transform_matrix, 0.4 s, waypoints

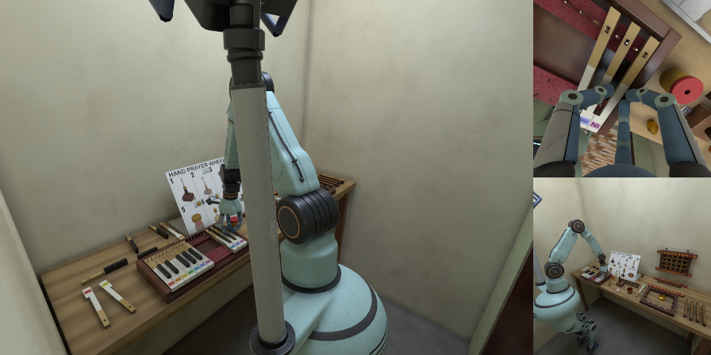R 392 -91 58, 4 5 -100, 1 -100 -5, 17, tips 0 -22 146, 10 9 143, -10 9 143. Base. Camera -316 488 649, 61 -70 -37, -75 -66 1
matrix: 0.999 0.006 0.044 0.392 0.004 -0.999 0.046 -0.091 0.045 -0.046 -0.998 0.058; gripper: 0.017; thumb: 0.000 -0.022 0.146; index: 0.010 0.009 0.143; middle: -0.010 0.009 0.143
base: 0.000 0.000 0.000

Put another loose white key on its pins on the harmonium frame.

matrix: 0.999 0.006 0.044 0.392 0.004 -0.999 0.046 -0.092 0.045 -0.046 -0.998 0.067; gripper: 0.049; thumb: 0.000 -0.034 0.146; index: 0.028 0.017 0.146; middle: -0.028 0.017 0.146
